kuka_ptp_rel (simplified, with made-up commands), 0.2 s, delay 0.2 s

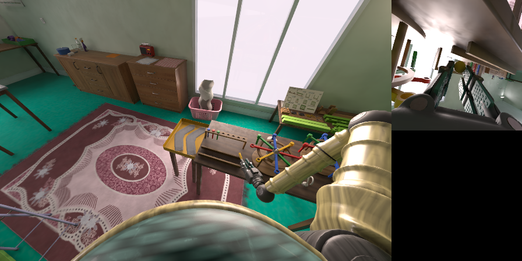R joints 95 57 10 126 -45 83 145, 538 -401 80, 95 1 -30, -1 100 1, 22. Torso joints 778. Base. Head -8 46. Camera 130 -12 873, 69 -10 -72, -14 -99 0

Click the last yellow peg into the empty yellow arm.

GRIP(0.0)
